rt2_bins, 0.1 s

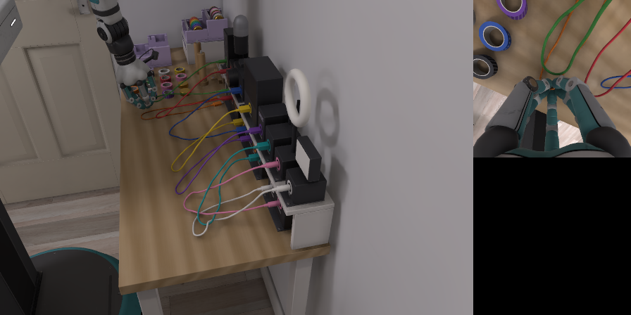R 424 288 50, 21 0 -98, -31 -95 -6, 9, tips 0 -12 147, 12 -4 147, 8 10 147, -7 10 147, -12 -4 147. Base. Camera 469 -896 682, 16 78 -60, 97 -22 -2

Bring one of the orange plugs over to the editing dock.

0 128 128 122 128 128 128 243 128 128 128 128 128 128 128 128 128 128 128 128 128 128 128 128 128 128
